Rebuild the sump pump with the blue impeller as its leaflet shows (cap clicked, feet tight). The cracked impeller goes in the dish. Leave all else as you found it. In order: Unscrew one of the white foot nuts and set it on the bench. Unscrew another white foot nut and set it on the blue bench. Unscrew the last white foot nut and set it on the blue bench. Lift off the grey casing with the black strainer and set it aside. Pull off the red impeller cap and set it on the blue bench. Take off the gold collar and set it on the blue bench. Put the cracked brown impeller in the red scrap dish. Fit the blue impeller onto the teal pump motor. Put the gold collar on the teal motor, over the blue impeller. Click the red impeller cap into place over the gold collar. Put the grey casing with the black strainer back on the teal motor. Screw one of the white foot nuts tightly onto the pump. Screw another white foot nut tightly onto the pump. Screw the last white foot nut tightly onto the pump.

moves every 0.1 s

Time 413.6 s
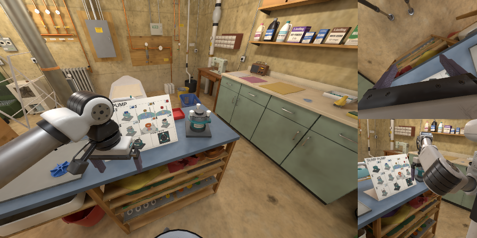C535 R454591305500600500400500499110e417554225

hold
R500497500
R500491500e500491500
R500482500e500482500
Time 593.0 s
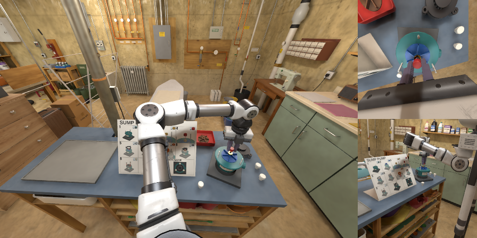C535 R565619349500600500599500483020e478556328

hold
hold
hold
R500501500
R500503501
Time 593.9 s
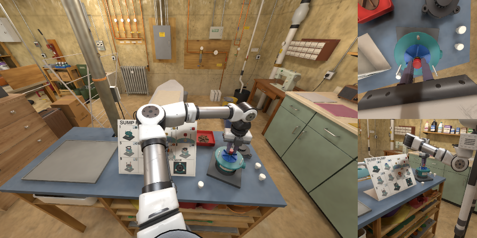C535 R566622349500600500599500483020e478558329

R500501501
R500500501
hold
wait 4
R500502501501500500500
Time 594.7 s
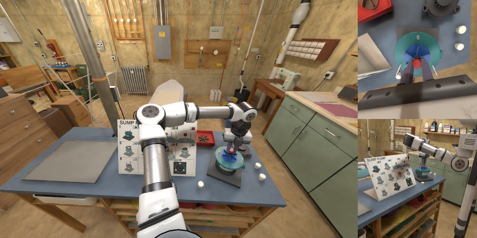C535 R565622349500600499599500483020e478557329

R500504501
R500505501
hold
hold
R500501501
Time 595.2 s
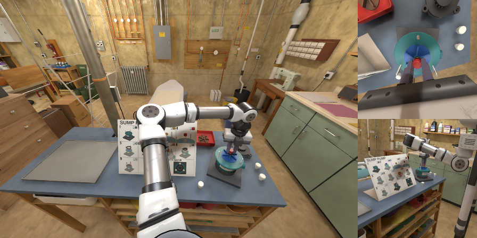C535 R566622349500600500599500483020e478557329

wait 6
R500502501
R500503501
R500504501
hold
hold
hold
hold
R501503501
R500504500
R499504501
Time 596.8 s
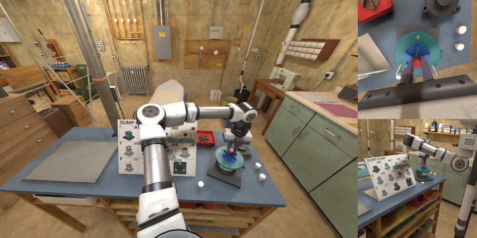C535 R566622349500600500599500483020e478557329

R499503502
R501501501
R501502500
R501503500
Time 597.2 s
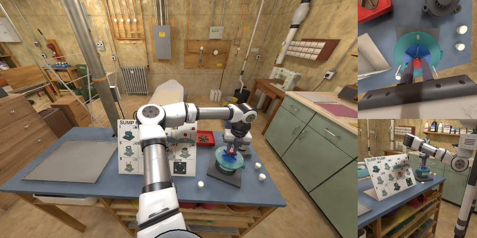C535 R566623349500600500599500483020e478558329

R500503500
R500504500
hold
R500505500
hold
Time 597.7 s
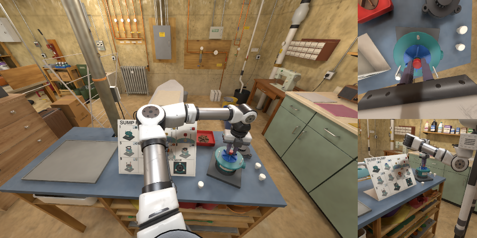C535 R566623349500600500599500483020e478558329

hold
hold
R500503501
R500503500501500500500
R500501501500500500500
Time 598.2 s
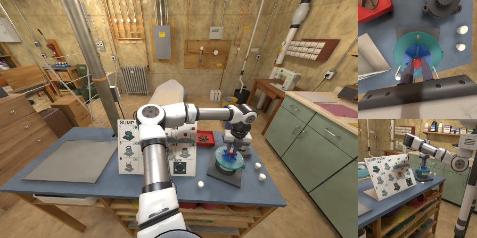C535 R565623349500600501599500483020e478558329

hold
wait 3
R500500500
R500499500
hold
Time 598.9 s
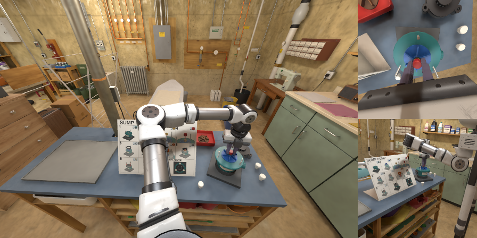C535 R565623349500600500599500483020e478558329

hold
R500499501500500500517
R500500501
hold
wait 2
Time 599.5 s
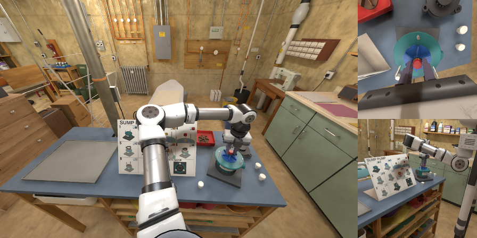C535 R565623349500600500599500483033e477558329

hold
hold
hold
R500490499
R501478500500500500540
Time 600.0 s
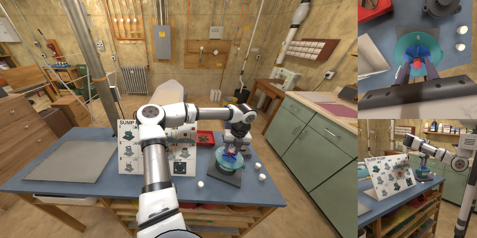C535 R565622349500600500599500483037e478557328

R508472506500502500540
R517474514500504500540
R527487523499506500540
R534500530499507500540
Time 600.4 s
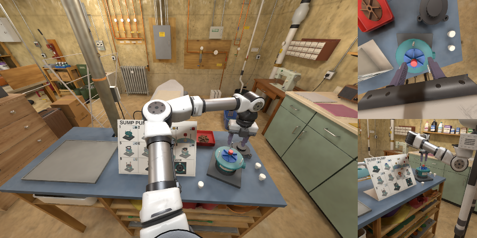C535 R572612355500600500598500478060e485554329

R537508533500508500540
R538509533501508500535
R537513532501508499500
R535518532501508499500
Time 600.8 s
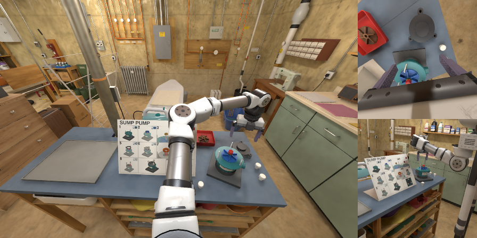C535 R588616368500600499594500467110e505560332

R530528528501507500500
R525536522501506500500
R518541516
R512541512501502499500
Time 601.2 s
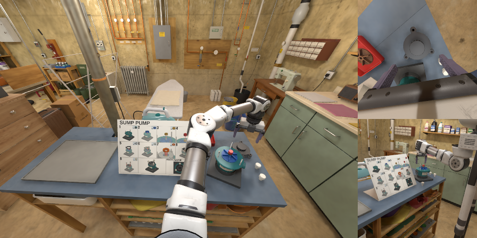C535 R598629378500600500591500459110e521569332

R507536507
R503527503500501500500
R501514501
R500505500
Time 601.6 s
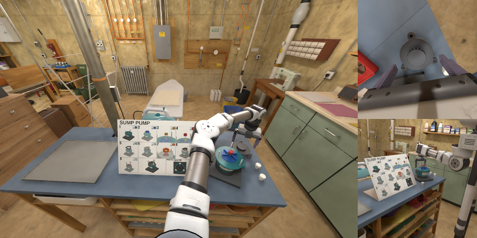C535 R600641380500600499590500457110e524576332

hold
hold
hold
R500509501
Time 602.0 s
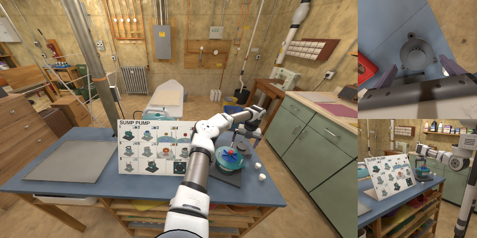C535 R600641380500600500590500457110e524576332

R499519502501499500500
R499523502
R499521501500499500500
R500519500
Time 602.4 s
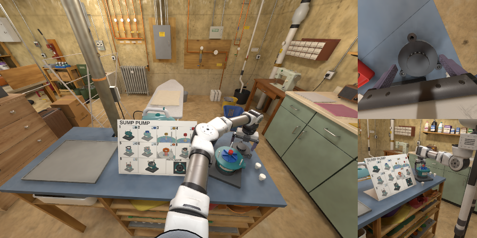C535 R600649381500600500591500458110e524580332

R500518500
R500517500
R500515501500500500487
R500509500
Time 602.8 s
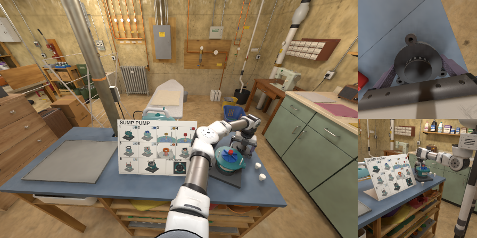C535 R600656381500600500591500458110e525584332

R500504500
hold
hold
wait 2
R499489500
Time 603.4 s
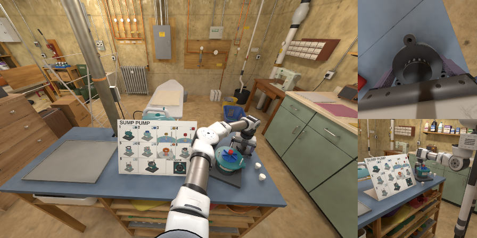C535 R600657381500600500591500458106e525584332

R499475500
R500458500
R500447499
R499443498
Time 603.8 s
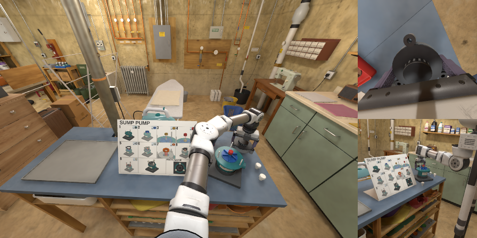C535 R599642381500600500591500459106e524576332

R497444496
R495446494
R491448492
R482457484500501500500
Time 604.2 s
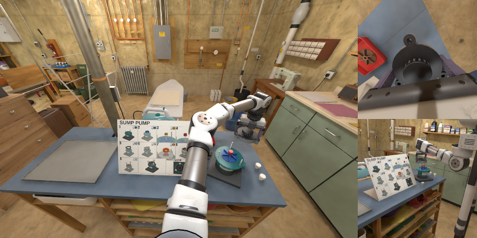C535 R597620378500600500591500459106e520565331

R473468476
R465481469
R462490466
R460495464
